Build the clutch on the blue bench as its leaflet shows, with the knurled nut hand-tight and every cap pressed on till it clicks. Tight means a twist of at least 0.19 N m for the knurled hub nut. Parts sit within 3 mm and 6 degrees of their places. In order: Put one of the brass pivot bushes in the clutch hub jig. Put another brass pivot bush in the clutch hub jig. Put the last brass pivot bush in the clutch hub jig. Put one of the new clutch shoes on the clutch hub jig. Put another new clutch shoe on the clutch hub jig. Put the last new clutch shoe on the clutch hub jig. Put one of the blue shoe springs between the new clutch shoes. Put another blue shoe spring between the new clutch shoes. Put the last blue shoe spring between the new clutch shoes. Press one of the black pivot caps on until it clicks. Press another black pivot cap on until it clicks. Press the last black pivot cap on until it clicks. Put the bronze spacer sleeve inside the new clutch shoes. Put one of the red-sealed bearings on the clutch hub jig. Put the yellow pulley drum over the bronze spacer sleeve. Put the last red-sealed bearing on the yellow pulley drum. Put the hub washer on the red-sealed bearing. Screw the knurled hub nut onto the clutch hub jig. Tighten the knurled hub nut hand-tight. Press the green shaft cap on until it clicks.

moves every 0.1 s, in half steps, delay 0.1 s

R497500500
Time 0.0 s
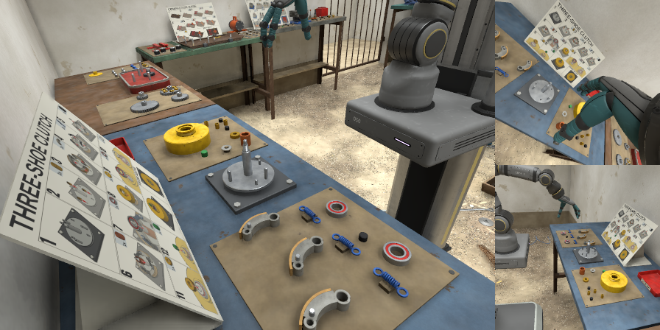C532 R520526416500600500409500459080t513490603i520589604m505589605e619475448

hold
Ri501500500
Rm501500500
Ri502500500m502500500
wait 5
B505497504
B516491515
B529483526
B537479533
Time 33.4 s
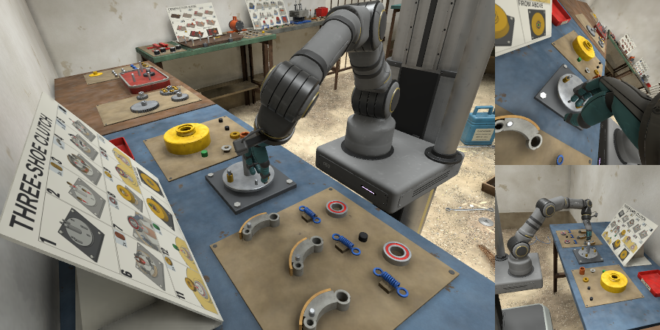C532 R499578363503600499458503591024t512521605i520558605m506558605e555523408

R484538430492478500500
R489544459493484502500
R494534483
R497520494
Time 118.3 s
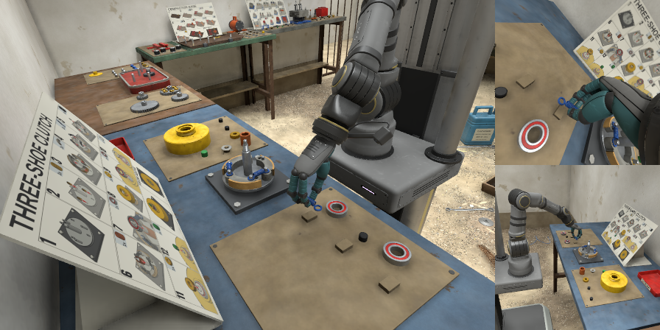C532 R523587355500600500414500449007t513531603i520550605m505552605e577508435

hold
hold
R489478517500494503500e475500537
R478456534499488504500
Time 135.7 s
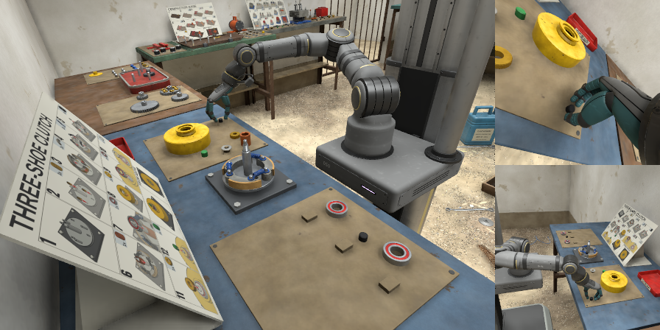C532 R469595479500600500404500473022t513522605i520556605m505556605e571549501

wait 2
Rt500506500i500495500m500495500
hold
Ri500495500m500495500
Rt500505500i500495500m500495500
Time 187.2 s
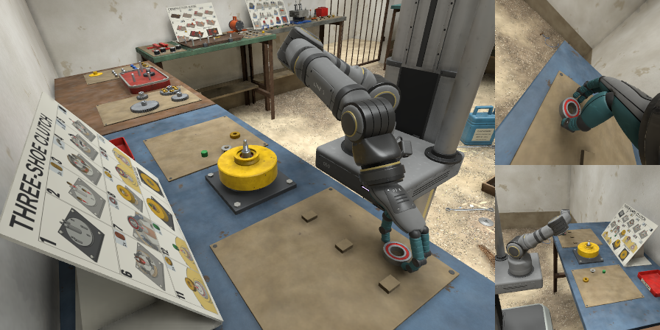C532 R554595329500600500527500404043t513512604i520568605m505568605e528536430

R499500501m500495500
Ri500495500m500495500
Rt500499500i500498500m500501500
R500498500t500505500m500498500
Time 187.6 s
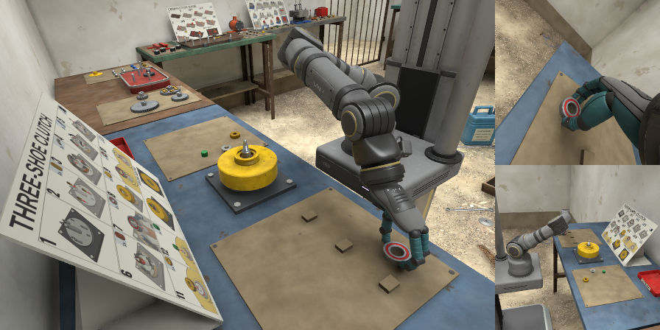C532 R554595329500600500527500404038t513513605i520565605m505564605e528536430

R499492501t500511499i500496500m500496499
R490474510500502500500t501515497i499494499m500493498
R476454522500504500500
R454444545500506500500t501514497i499491498m500491498e494498555
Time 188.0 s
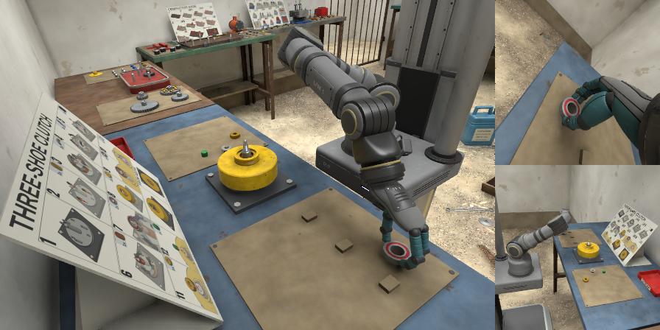C532 R554594330500600500527500404036t513515605i520564606m505564605e529536430

R434444564500508500500e492504575
R420450578500510500500e492510589
R413452586500510500500i499493499
R412456587500510500500
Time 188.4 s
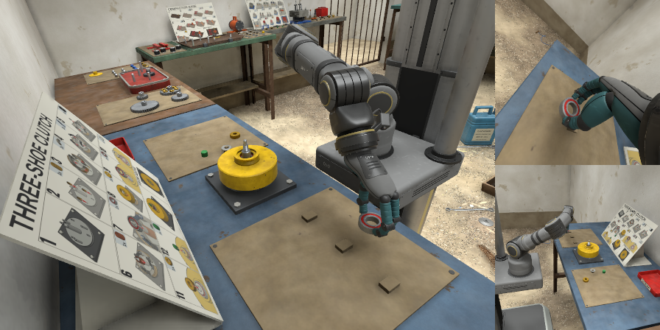C532 R543584339500600499522499403035t513515604i520563605m505563605e528536443

R410456586501512499500
R410458586501512499500
R409458587503512500500
R410458588501512501500e511520561
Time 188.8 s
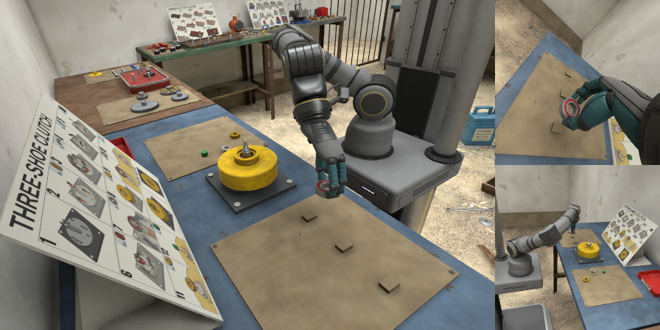C532 R528576354500600499515499401036t513515604i520563605m505563605e529538458

R409458587500512500500
R410458586500512500500
R409460587501512499500
R410462586503510500500
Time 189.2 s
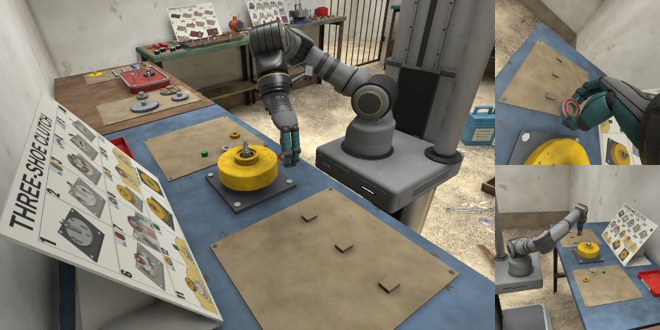C532 R512569370500600499508499400036t513515604i520563605m505563605e531542468

R414470584503510500500
R429486568e502516518
R447502549500506500500
R470510526
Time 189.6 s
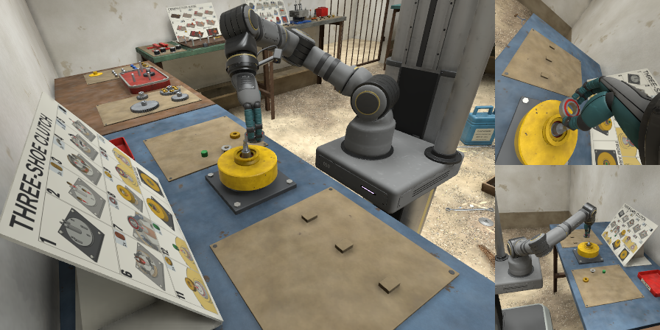C532 R497564384500600500502500400036t513515604i520563605m505563605e533543473

R486508512
hold
R500502500
hold
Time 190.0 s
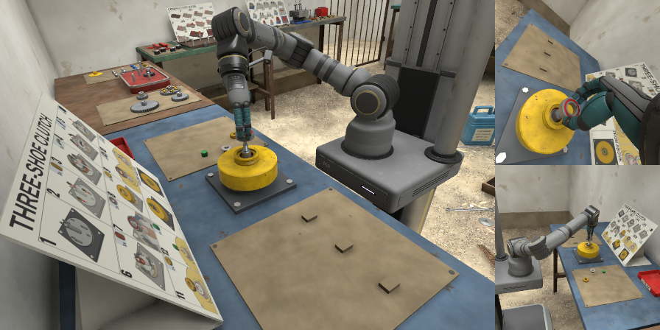C532 R493565388500600500501500400036t513515604i520563605m505563605e532545474

hold
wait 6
R500516500499500501500
R500532500496500502500
R499538501
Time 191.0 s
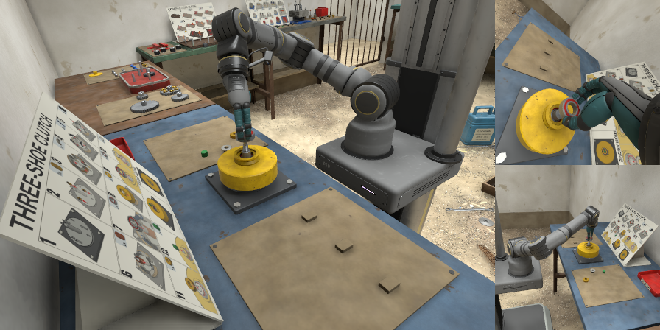C532 R493566388500600500501500400036t513515604i520563605m505563605e532546475

R499534501
R500524500
R499518499
R499514499
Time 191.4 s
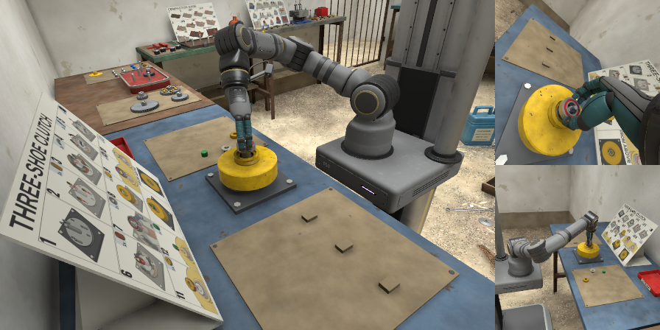C532 R493572388499600498501498400036t513515604i520563605m505563605e533548477

R500514500
R500512500
R500508500
R500504500
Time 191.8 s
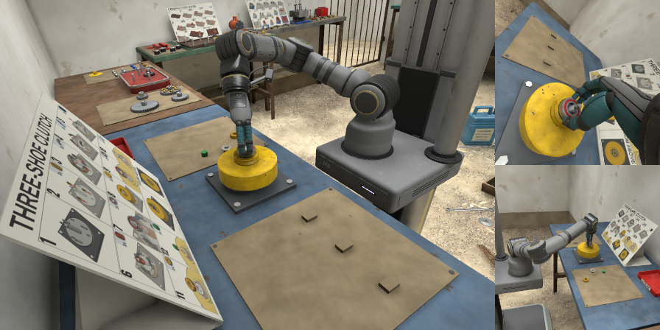C532 R493575388499600498501498400035t513515604i520563605m505563605e533549477

Rt502515498
hold
hold
R500500500t501508499i500496500m500496499
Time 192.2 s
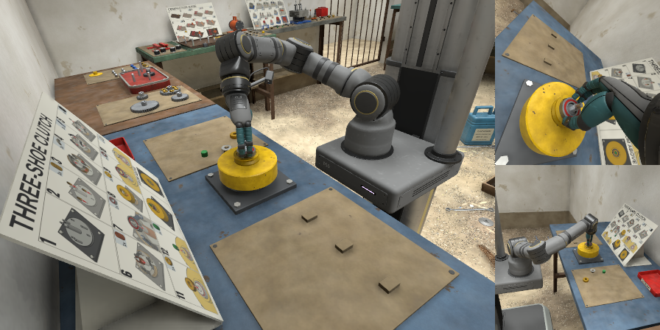C532 R493576388499600498501498400036t513515605i520563605m505563605e533549478

R500502500t500500499i500499500m500499500
Rt500499500i500501500m500501500
R500498500t500499500i500502500m500502500
R500494500t500498500i500503500m500503500
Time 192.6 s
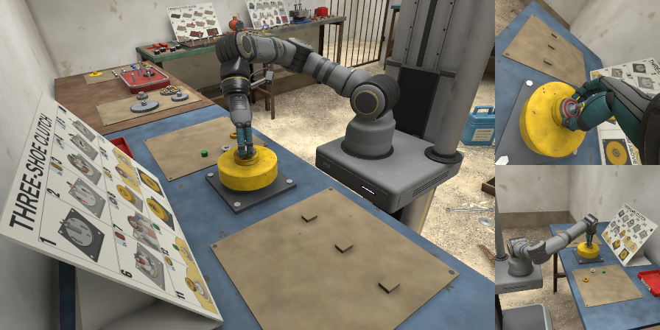C532 R493576388499600498501498400038t513513604i520564605m505564606e533550478

R500484500t500498500i500503500m500503500
R500464500t500497500i500503500m500504500
R497442506i500503500
R488440530501506499500e508484500
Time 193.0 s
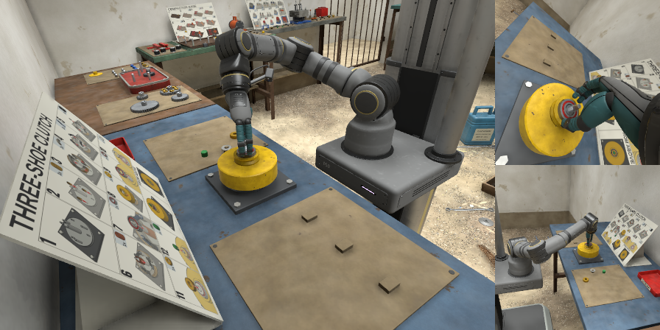C532 R493573388499600498501498400044t512511605i520567605m505567606e533548477

R476452560501512499500e516496518
R464490587501516499500
R459524601503518500500
R456550607503520500500
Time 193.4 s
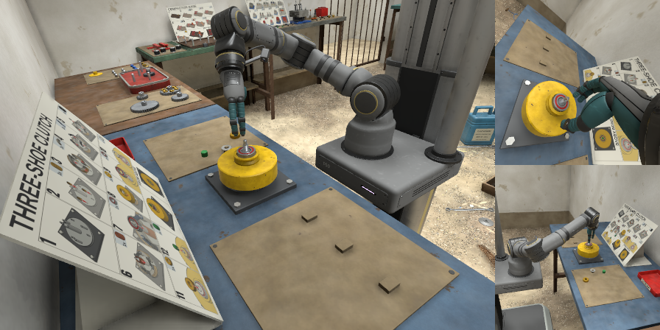C532 R489566399500600498494498400047t512510605i520569605m505569606e537548482

R457562606503522500500
R459568601501520499500
R463568594501518499500e531538540
R471562574500514500500e523534531
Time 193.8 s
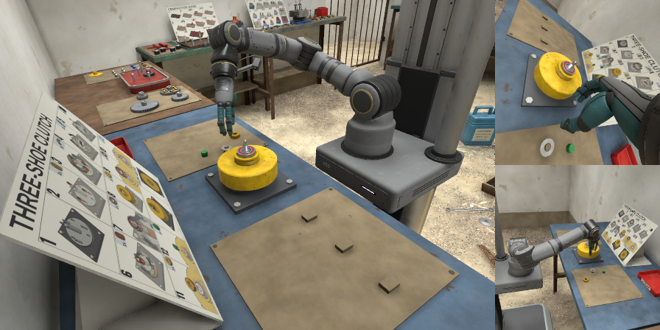C532 R481577418500600499481499402047t512510605i520569605m505569606e543554491

R479554551501510501500e518528522
R488536527501506501500e510516512
R495520511e503510506
R499508501
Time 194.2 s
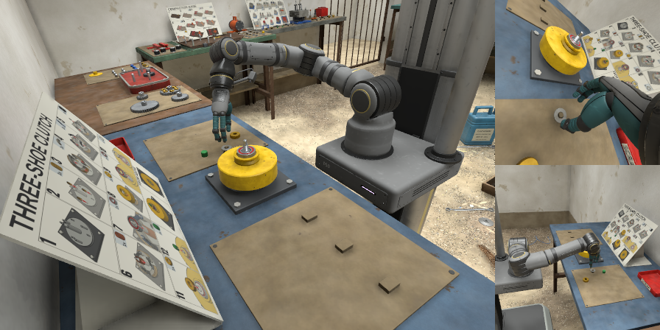C532 R478586427500600500475500403047t512510605i520569605m505569606e546558494

hold
hold
hold
R499514499t500503500i500497500m500497500
R499530499t500506500i500495500m500495500
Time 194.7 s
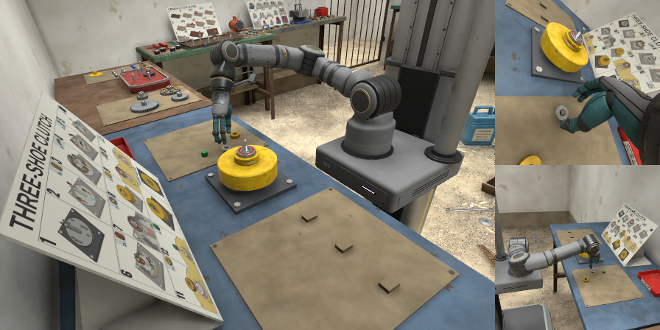C532 R478586427500600500475500403047t512510605i520569605m505569606e546558494

R499540499m500495500
R499540499t500503500i500499500m500498500
R499530499t501507499i499497499m500496499
R499522499t500501500i500498500m500499500
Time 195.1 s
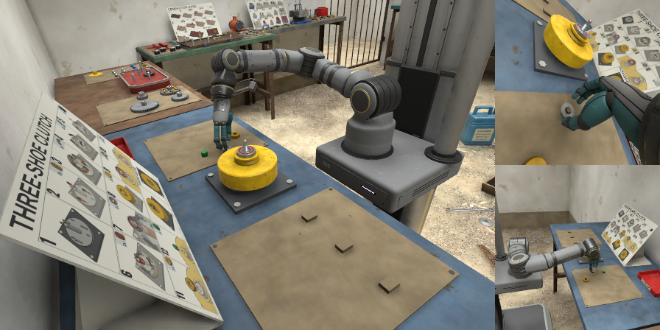C532 R478593426500600500475500403037t513515605i520565605m505564605e546561495

Rt500506499i500496500m500496499
R500504500t500498500i500500501m500501500
Rm500501500
R500500500i500501500
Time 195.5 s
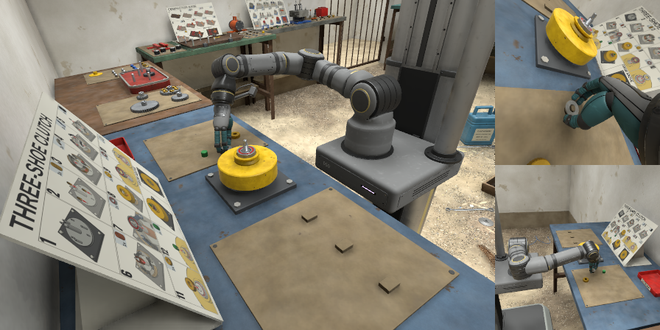C532 R478595426500600500475500403030t513519604i520562605m505562605e546561495

hold
Rt500502500i500495499m500498500
Rt500504500i500494500m500495500
Rt500504500
Rt500504500i500495500m500495500
